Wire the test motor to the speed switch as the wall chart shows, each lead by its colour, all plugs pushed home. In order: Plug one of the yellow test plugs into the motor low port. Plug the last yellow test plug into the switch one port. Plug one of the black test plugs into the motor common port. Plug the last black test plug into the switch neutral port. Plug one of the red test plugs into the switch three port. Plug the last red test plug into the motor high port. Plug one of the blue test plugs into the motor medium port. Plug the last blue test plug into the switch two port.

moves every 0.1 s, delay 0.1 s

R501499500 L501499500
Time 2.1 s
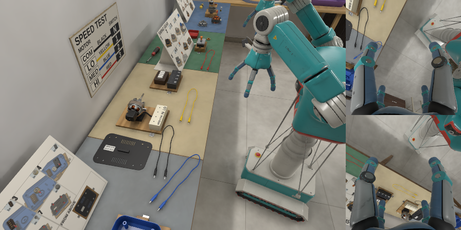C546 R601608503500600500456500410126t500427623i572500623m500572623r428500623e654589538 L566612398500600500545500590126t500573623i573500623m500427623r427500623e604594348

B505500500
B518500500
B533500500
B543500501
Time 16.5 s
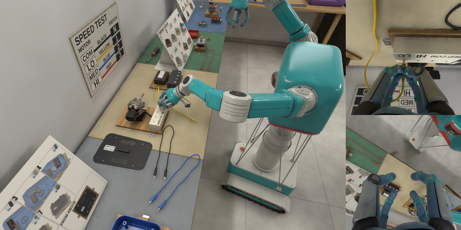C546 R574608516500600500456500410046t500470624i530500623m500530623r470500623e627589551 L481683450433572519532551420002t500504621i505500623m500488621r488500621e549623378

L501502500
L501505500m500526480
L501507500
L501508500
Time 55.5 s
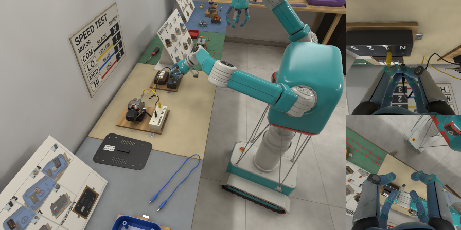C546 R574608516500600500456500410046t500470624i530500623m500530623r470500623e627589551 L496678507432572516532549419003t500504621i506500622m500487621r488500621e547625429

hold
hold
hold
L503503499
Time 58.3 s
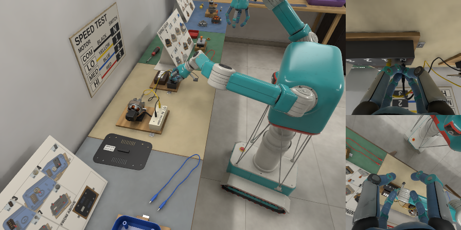C546 R574608516500600500456500410046t500470624i530500623m500530623r470500623e627589551 L496686507431571516531549418002t500502620i506500622m500487621r488500621e546629430

hold
hold
hold
L501503499t500491494i483500489m500514492r514500492e501498501
L502501499t500501500i499500500m500501500r501500500
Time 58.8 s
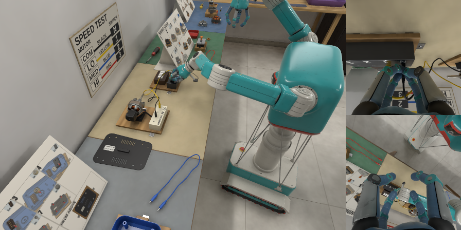C546 R574608516500600500456500410046t500470624i530500623m500530623r470500623e627589551 L496686507431571516531549418002t500503620i506500622m500487621r488500621e546629430

L501500499t500501500i501500500m500499500r499500500
Lt500502500i502500500m500498500r498500500
L500497500t500502499i503500499m500497500r496500500
Lt500510500i510500499m500491500r491500500
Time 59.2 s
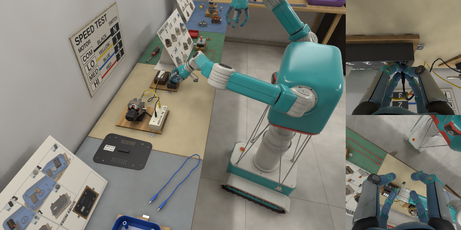C546 R574608516500600500456500410046t500470624i530500623m500530623r470500623e627589551 L496687507432572516532548418008t500506621i510500623m500485621r486500621e546628430

Lt500518501i518500500m500479501r479500501
L501497500t500520501i518500500m500479501r480500501
L502496500t500515501i516500501r489500501
L503496500t500512502i515500502m500489502r499500501
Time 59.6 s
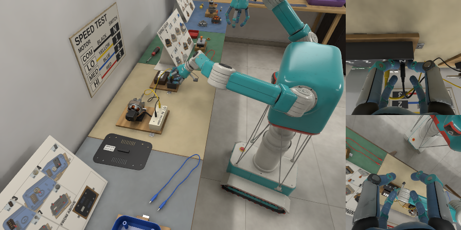C546 R574608516500600500456500410046t500470624i530500623m500530623r470500623e627589551 L496686507432572516532548418040t500523621i523500621m500470622r467500622e546628430

L505494499t500510502i513500502m500493502r503500501
L508491499t500509502i512500502m500496502
L513486498t500507501i509500501
L517479497t500499500i502500500m500499501
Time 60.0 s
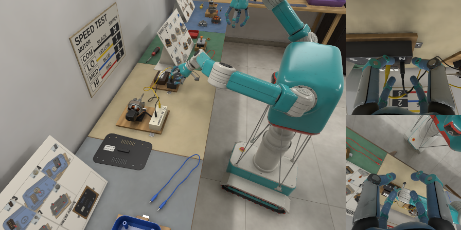C546 R574608516500600500456500410046t500470624i530500623m500530623r470500623e627589551 L498683507432572515532548418054t500533623i534500623m500465624r469500623e546626429

L522473495t500497500i496500500m500502500
L525469494t500496500i494500500m500505500
L522462495m500505499e506476492
L517456496e508474493
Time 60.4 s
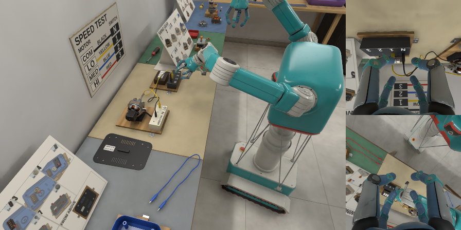C546 R574608516500600500456500410046t500470624i530500623m500530623r470500623e627589551 L507672505432572516532548418050t500531623i532500623m500467624r470500623e547619425

L511454497e509475494
L506458498
L503473499
hold
